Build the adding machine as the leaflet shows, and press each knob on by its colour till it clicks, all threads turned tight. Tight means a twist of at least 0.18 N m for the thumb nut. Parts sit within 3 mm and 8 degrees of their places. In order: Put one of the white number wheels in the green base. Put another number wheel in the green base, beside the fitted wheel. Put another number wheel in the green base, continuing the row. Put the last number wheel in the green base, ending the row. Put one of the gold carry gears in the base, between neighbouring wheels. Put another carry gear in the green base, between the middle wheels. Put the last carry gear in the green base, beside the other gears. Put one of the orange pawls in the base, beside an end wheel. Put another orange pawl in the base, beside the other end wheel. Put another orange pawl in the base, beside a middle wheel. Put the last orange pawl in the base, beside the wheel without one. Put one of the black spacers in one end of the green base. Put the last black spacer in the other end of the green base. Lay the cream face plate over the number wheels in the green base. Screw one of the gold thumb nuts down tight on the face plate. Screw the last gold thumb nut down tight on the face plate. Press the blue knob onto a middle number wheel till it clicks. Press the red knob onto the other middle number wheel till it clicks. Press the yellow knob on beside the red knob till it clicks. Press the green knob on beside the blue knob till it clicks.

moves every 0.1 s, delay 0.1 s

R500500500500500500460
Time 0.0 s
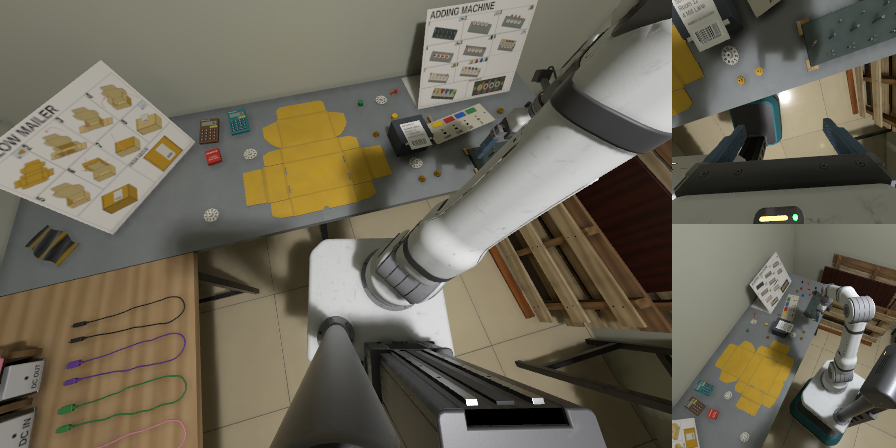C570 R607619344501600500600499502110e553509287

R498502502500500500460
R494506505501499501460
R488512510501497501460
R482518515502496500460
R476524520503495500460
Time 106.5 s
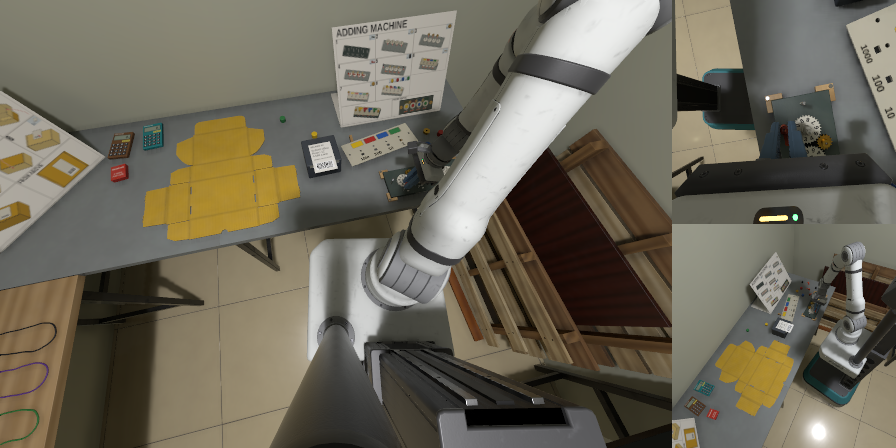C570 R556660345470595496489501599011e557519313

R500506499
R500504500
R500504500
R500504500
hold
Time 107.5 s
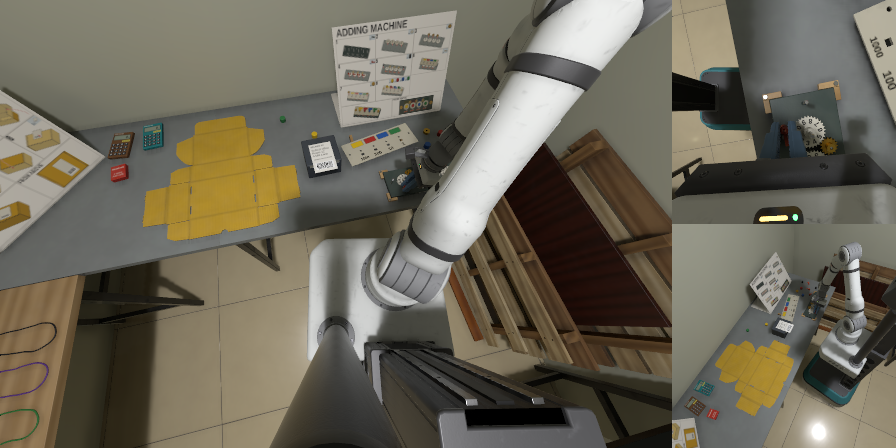C570 R556664345470595496489501599011e558521316

R500504500
R500502500
hold
hold
R500500500500500500510
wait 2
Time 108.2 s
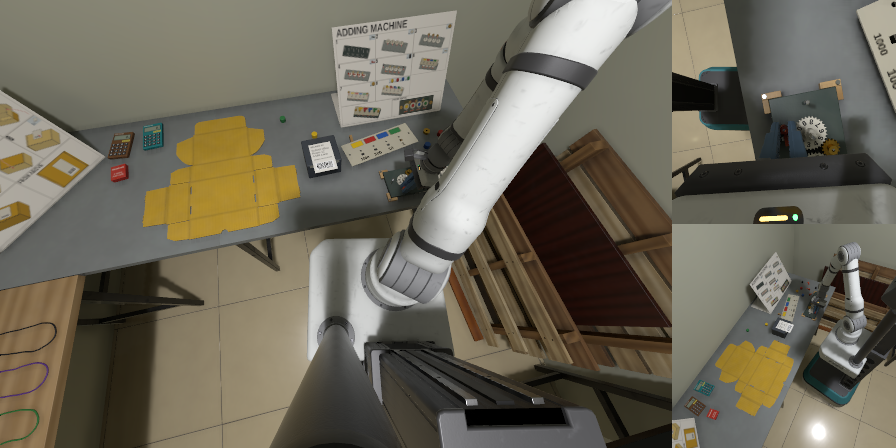C570 R556666345470595496489501599011e559522318

hold
hold
hold
R500494500
R500487500
R500476500500501500500
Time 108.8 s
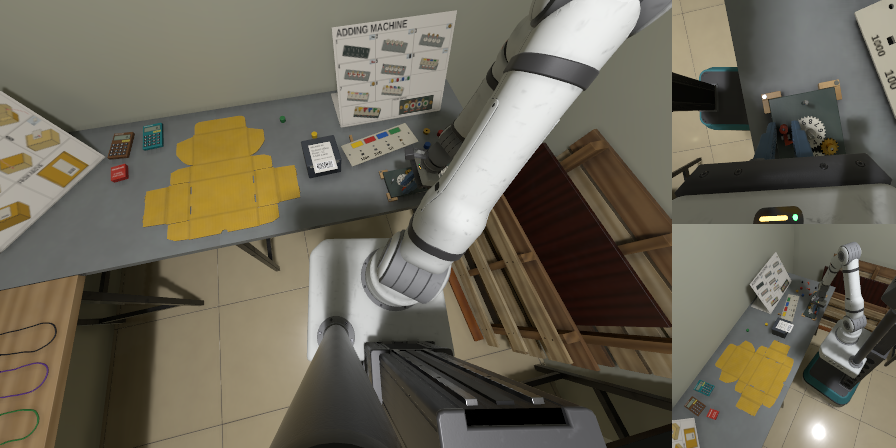C570 R556664345470595496489501599021e559522317

R503467503500504499500
R512466513500513497500
R522470524500523495507
R529480531499530493500
R531490532498533493500
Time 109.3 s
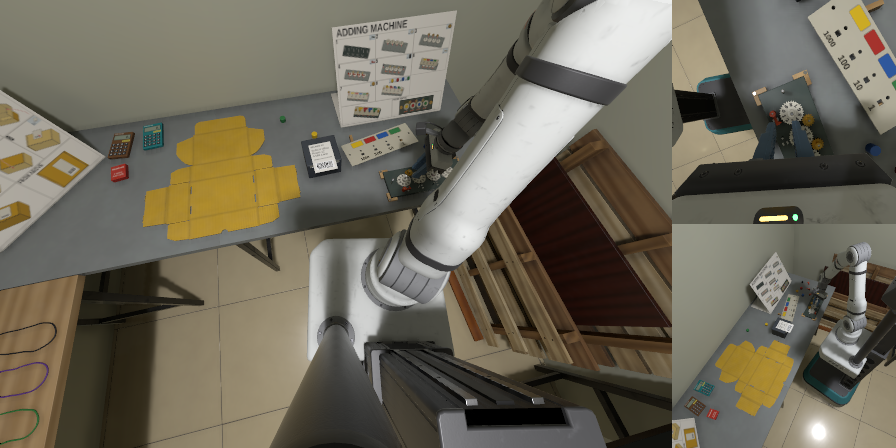C570 R563648353475597503514500599027e553514304

R532497533497534493500
R532500533497534493500
R532501532496534493500
R532502531495534494500
R532506531494534495500
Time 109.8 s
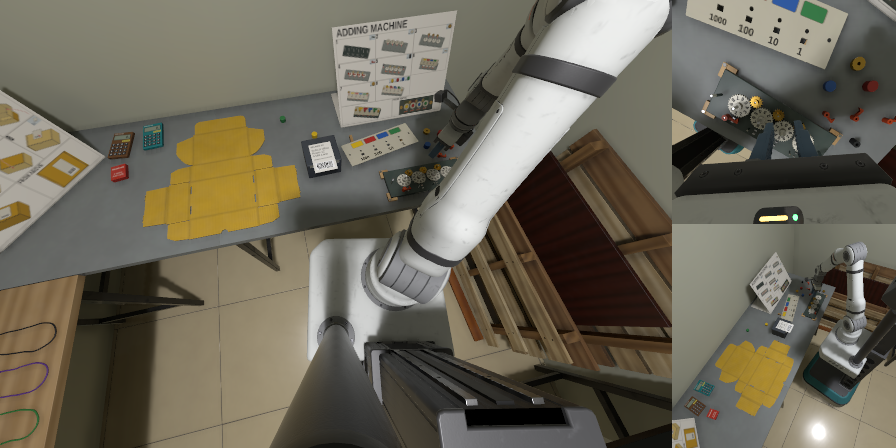C570 R580647370492599508570500571028e556517310

R531513530494533495500
R525523524495527496500
R518530518496521497500
R511530511498513499500
R505526505499506499500
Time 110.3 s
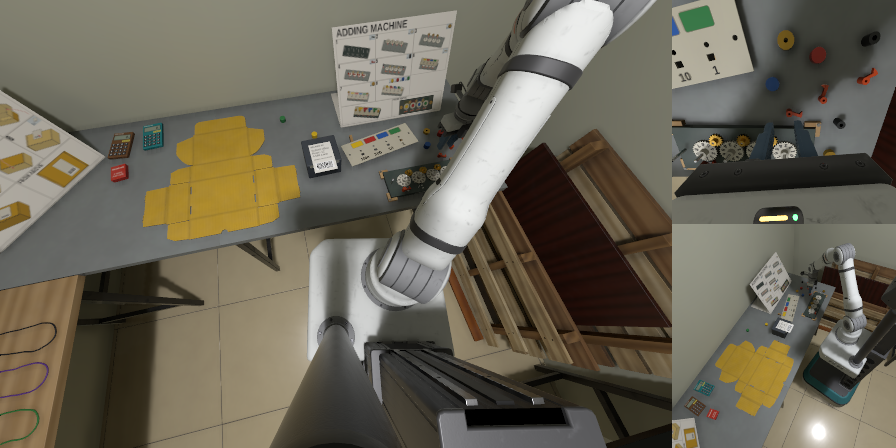C570 R593658384500600500596500529028e564529325

R502518501
R500511500
R500505499
hold
hold
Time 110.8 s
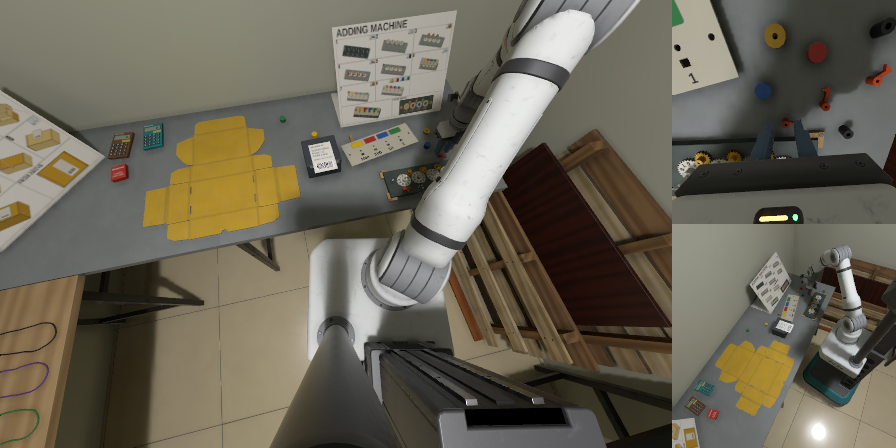C570 R594665384501600500597499526028e567535331

hold
hold
R501505500500500501493
R502511500
R502512500
R501509500
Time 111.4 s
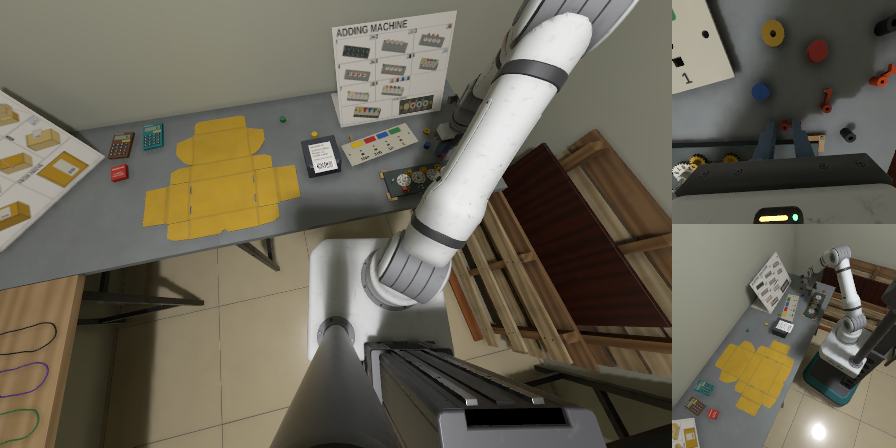C570 R595668384500600500597500526021e567536332

R500505500501500500500
hold
hold
R500500500500500500479
hold
hold
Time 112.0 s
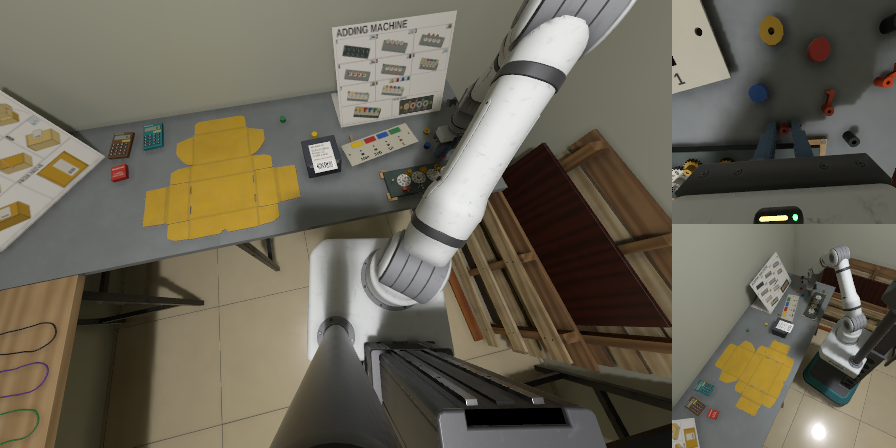C570 R595670384500600500597500526021e568537333

hold
hold
hold
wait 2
R500493500
R500484499
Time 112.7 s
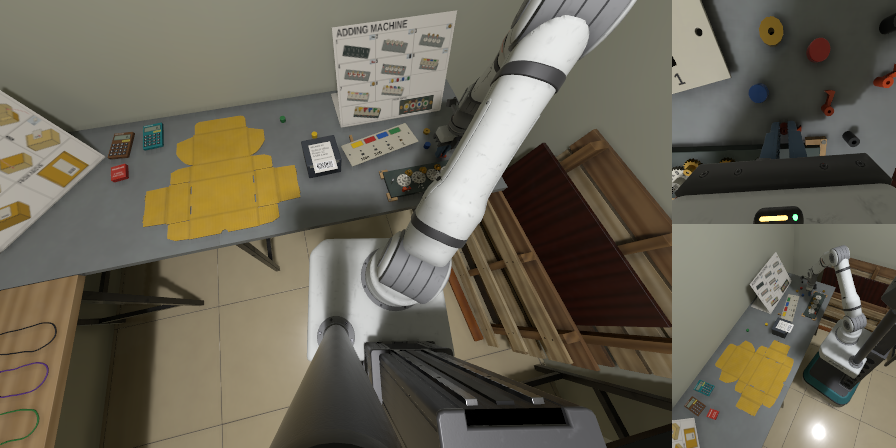C570 R595670384500600500597500526011e568537332

R500471496500499500500
R501462491500497500500
R501464476500492500500
R501473460500487501500
R502486452500484501500
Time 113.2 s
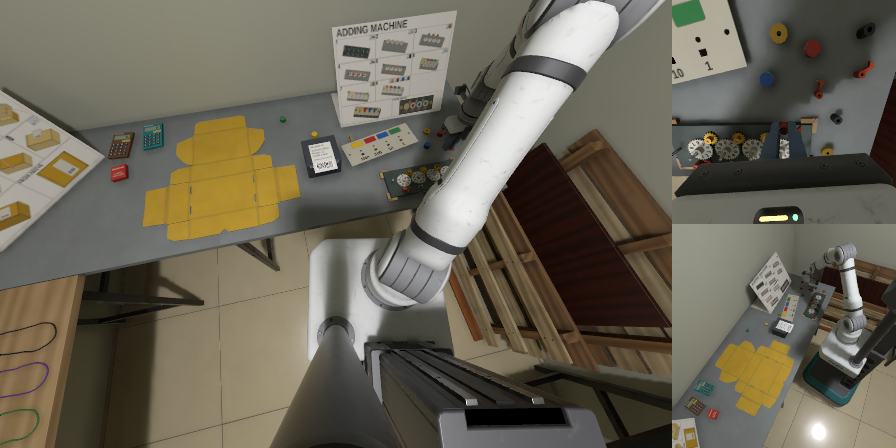C570 R595655379500600501595500532011e565528323

R502497451499484500500
R502505458499487500500
R501509468500490500500
R501511482500494500500
R500510493
